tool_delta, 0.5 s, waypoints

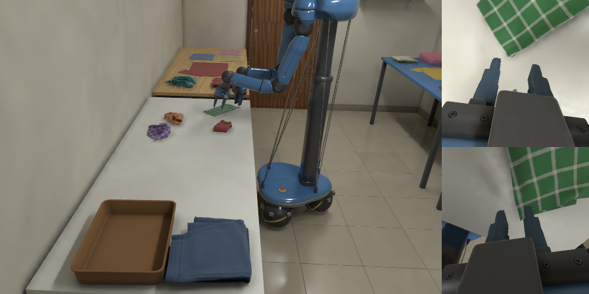R 136 900 2452, -7 99 8, -68 -10 72, 26. L 0 866 2305, -24 94 25, 97 24 0, 42. Base. Camera 950, 1 45 89, 100 -2 0

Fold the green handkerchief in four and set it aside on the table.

R495512459500500500504 L500500500 B500500500
